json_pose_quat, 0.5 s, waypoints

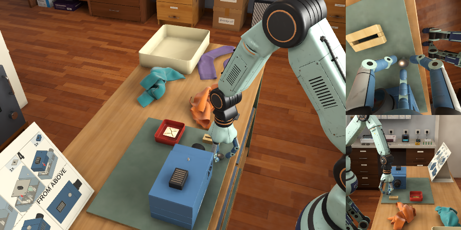R 362 -148 834, -1 0 -100, -76 64 1, 33, tips 0 -25 146, 21 12 147, -22 12 146. Base. Camera 136 634 1679, 36 -68 -64, -89 -45 -2
{"arm": {"position": [0.362, -0.148, 0.834], "rotation": [0.005, 0.422, -0.907, -0.003], "gripper": 0.033, "thumb": [0.000, -0.025, 0.146], "index": [0.021, 0.012, 0.147], "middle": [-0.022, 0.012, 0.146]}, "base": [0.000, 0.000, 0.000]}

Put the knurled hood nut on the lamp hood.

{"arm": {"position": [0.363, -0.148, 0.828], "rotation": [0.004, 0.422, -0.907, -0.002], "gripper": 0.024, "thumb": [0.000, -0.020, 0.146], "index": [0.017, 0.009, 0.147], "middle": [-0.018, 0.010, 0.146]}}
